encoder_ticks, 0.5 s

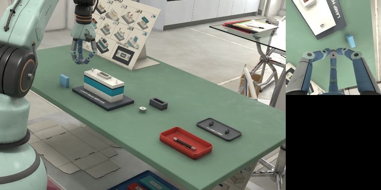R joints -35 39 75 -7 58 -86, 476 342 83, 1 0 -100, -56 83 0, 19, tips 0 -17 146, 15 9 146, -16 9 146. Torso joints 230. Base. Camera -503 -867 629, 68 61 -40, 70 -71 10
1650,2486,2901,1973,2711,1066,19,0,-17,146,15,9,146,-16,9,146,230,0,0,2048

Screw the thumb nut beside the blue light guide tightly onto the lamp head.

1701,2397,3009,1975,2690,345,4,0,-9,143,5,3,141,-4,3,140,230,0,0,2048
